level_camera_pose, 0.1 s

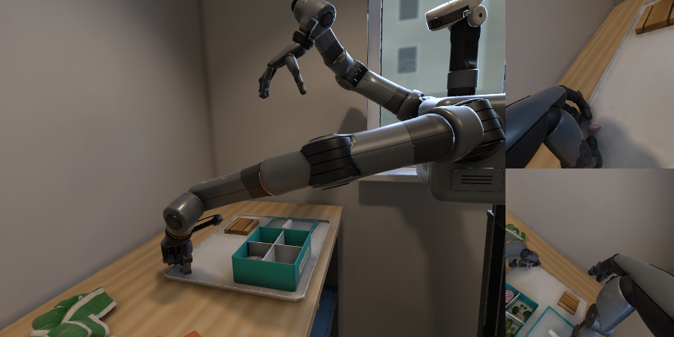R 89 -50 903, 0 100 0, -94 0 35, 96, tips 17 -13 122, 29 106 123, 6 107 125, -18 107 121. L -217 415 766, 1 100 1, 56 0 -83, 15, tips 17 -25 108, 26 -68 109, 6 -44 74, -13 -40 67. Base. Camera 427, -1 19 98, 100 6 0
R522487476500600500406500535096t500500500i500500500m500500500r500500500 L446604442501600501556500417015t500500500i500500500m500500500r500500500 B500500500

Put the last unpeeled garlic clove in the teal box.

L446606442501600501557500418015t500500501
